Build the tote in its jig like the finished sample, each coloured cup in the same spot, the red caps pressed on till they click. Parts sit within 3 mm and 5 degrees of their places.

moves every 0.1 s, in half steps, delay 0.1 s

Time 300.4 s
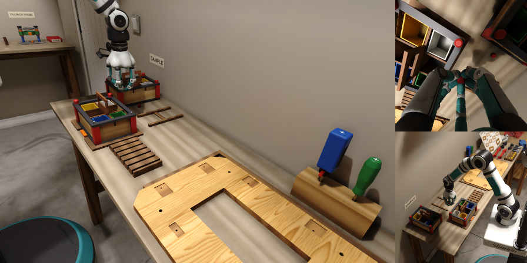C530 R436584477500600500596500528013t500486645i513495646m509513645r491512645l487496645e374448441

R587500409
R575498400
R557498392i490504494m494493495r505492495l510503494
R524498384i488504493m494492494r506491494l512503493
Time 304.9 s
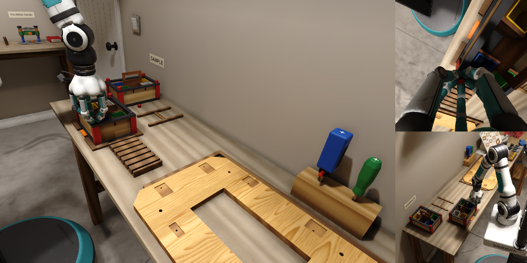C530 R420590427500600500596500529014t500486646i514495646m509513645r491513646l486496646e369440420

R497500499t499504497
Rt499504498
R497498499
hold
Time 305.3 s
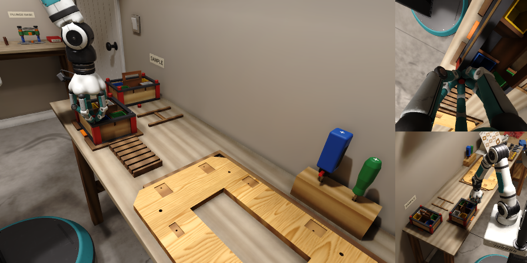C530 R420591427500600500596500529014t500486645i514495646m509513645r491513645l487496646e369440420

Rt499505498
Rt499505498
R499500498t499504498
R499502498502502499500t499504497l509503495
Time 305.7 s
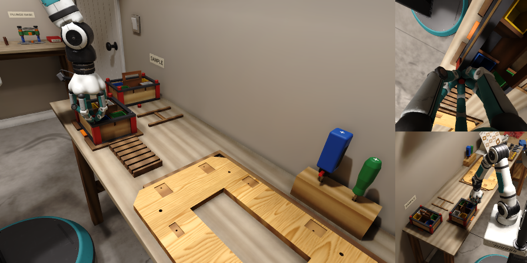C530 R420590427500600500596500529014t500486646i514495646m509513645r491513645l487496646e369440420

R499506496t499504497
R499508496t499504498
R499508498t499504498
R499506498t499504498
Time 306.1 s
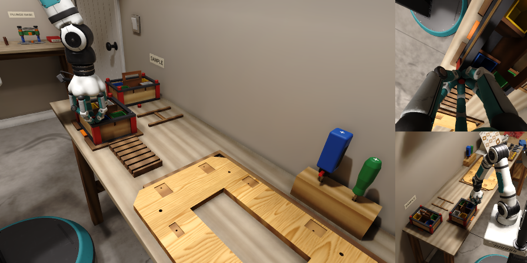C530 R420592427500600501596500528014t500486646i514495646m509513645r491513645l486496646e370441419

R499506498t499505498m497495498
Rt499505498
Rt499504498
Rt499504498m496495497
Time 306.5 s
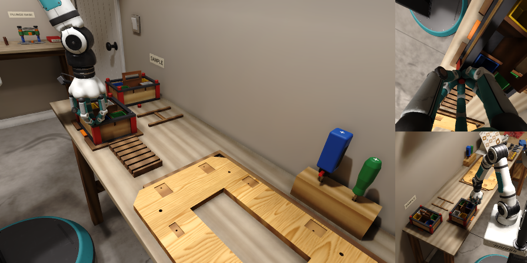C530 R420593427500600501596500528014t500486646i514495646m510513646r491513645l487496646e371441419

Rt499504498
Rt499503498i493503496m497496497r503495497l507502496
Rt500501499i498501499m499499499r501498499l502501499
Rt500499500i501500500m501500500r500501500l499500500
Rm501501500
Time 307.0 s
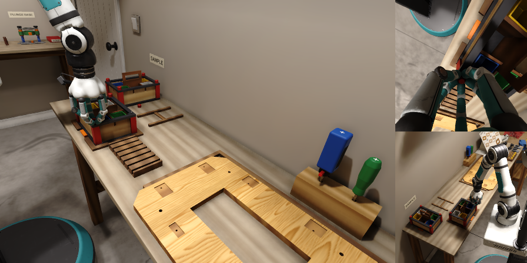C530 R420593427500600501596500528015t500486646i514495646m510514646r491513646l486496646e371441419

Rt500499500r499501500l499500500
Rt500499500i501500500m500501500
Rt500497500i503499500m502502500r498502500l497499500
Rt500494500i507498499m503505500r497504500l495498500
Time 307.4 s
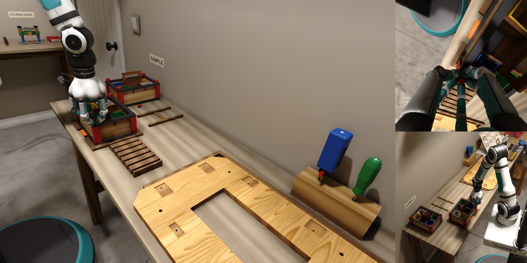C530 R420593427500600501596500528018t500484646i516495646m511515646r490514646l485496646e371441419

Ri505498500m503504501l494498501
R498500501t500496501r498502501
Rm500500501r499501501
R497498499l499499500
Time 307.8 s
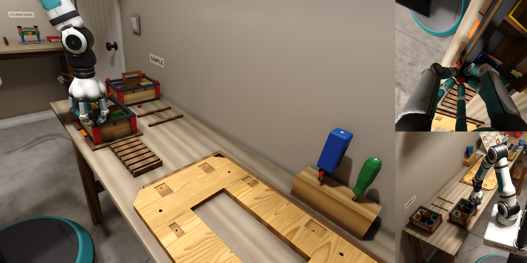C530 R420593427500600501596500528029t500478646i521493646m514519647r487518646l479494647e371441420

R499496498t500499500i501500500
R499492498
R499486498
R497482499
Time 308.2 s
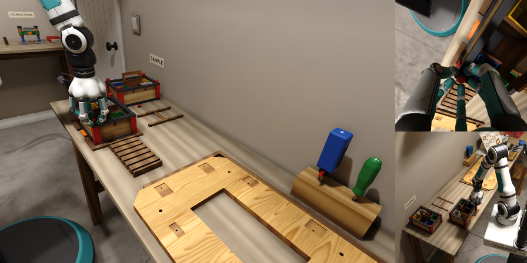C530 R420592427500600501596500528029t500477647i522493646m513518647r487518647l479493647e370440419

R497482499
hold
R500496500
R500498500
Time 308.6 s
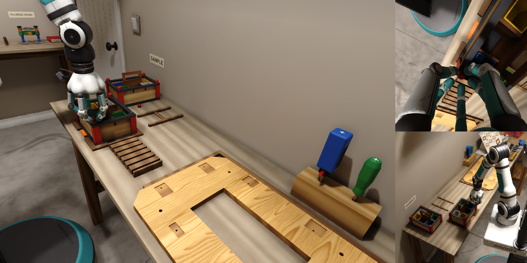C530 R420590427500600501596499528029t500477647i522493646m513518647r487518647l478493647e368439419

hold
Rt500502500i499500500m499498500r501498500l502500500
Rt500505500i496501500m497496500r503496500l505501500
R499498498t500505500m497495500r503496500
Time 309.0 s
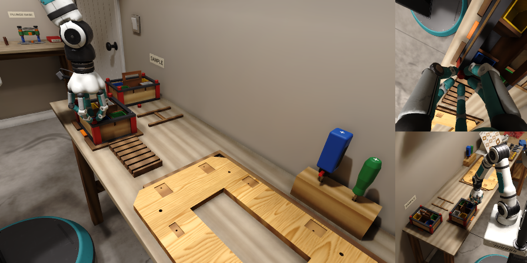C530 R420589427500600501596500528026t500479647i521493646m512517647r488517647l480493647e368439419

Rt500505500i496502500m497495500r503496500l505502500
Rt500505500i496502500m496495500r503495500l505502500
Rt500505500i496502501m496495500r503495500l505502500
Rt500505500i495501500r503495500l505502500
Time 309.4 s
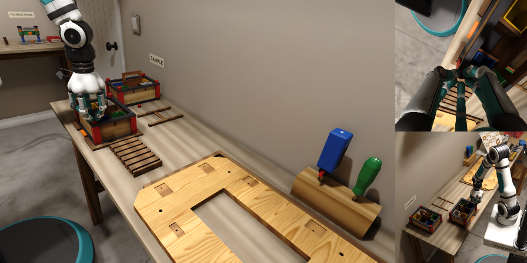C530 R420589427500600501596500528012t500486647i516495647m508511647r491512647l486495647e368439419

Rt500504500i495501500r503496500l505502500
Rt500503499i496501498m497496498r503497498l504501498
Rt500509495i488504493m492489492r508489492l513504492
Rt500501499i497501499m499499499r501499499l502501499
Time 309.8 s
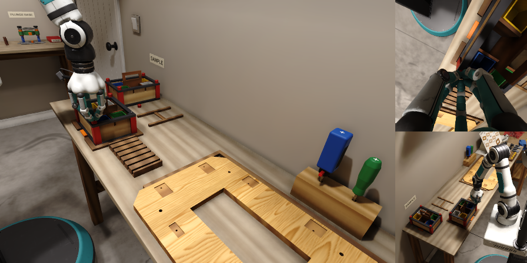C530 R420589427500600501596500528004t500490646i511496646m506507646r494508646l490497646e368439419

hold
hold
Rt500501500i497501500
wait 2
R497500499
R497504499
R498510501
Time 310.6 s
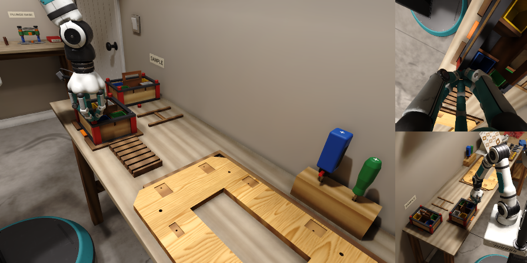C530 R420590427500600501596500528007t500489647i512496648m507509647r493510647l489496647e368439419

R500512500
R499514498r501498499
R497518499
R497522499r502498499
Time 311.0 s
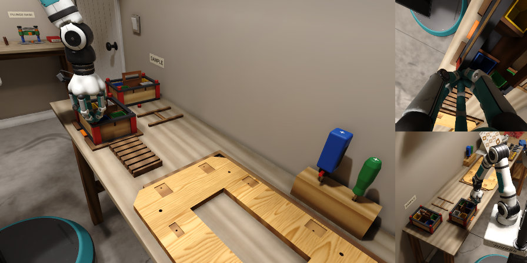C530 R420591427501600501596499528007t500488647i512496648m507508647r493509647l489496647e369440419

R497526499t500502499i497502498m498499500l503501499
R497530499
R497530499t500503499i496503498
Ri496503498r502498500l504502499
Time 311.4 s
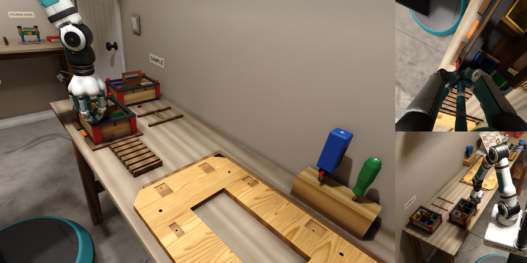C530 R420591427501600501596498528006t500488647i512495647m507508646r493509646l489496647e370440419

Rt500504499i495503498
Rr503498500l504502499
Rt500502499i497503498m499501501r501500500l502502498
R497522499t500498498i501502497m501505501r499503499l498500498
R497512499t500493498i505501497m504509501r496507499l494499498
R497504499t500490498i507500497m505511500r495509499l492498498
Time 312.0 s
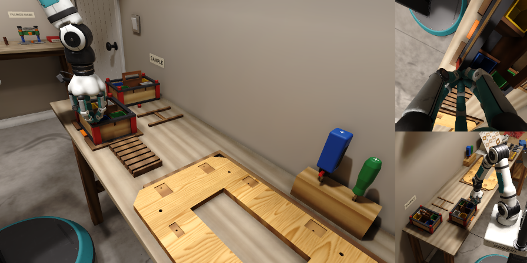C530 R420591427501600501596499528010t500486646i513496645m508510646r492511646l487496646e370440419

R497494499t500491500i508499499m506511501r495509501l491498499
R499480498t500496501i505498502m504504500r496505501l495498501
R499474498t500500501i502498502m501499500r499501501l498499502
R497482499t500501501i500498502r500499501
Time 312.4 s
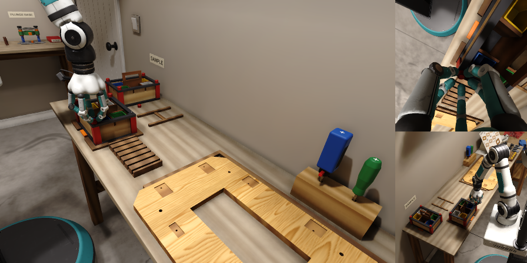C530 R420589427500600501596499528028t500478646i520495646m513519646r487518646l480494646e367439419

Rr501498500l501500501
hold
hold
R500478500t500501500i498501500m500499500r501498500l502501500
R502456506t500505500i495502500m498496500r503496500l505502500
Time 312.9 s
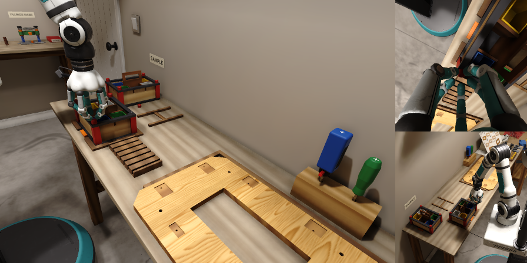C530 R420588427500600501596500528025t500479647i520493647m512517646r488517647l480494647e365438419

R506444532505504502500r503496500l505502500
R514446563508508503500t500505500i495502500m497496500r503496500l505501500
R522464592510510505500t500502499i496501498m498497499r502496498l505501498
R527486610513512506500t500510495i486505492m491489493r508488492l515505492
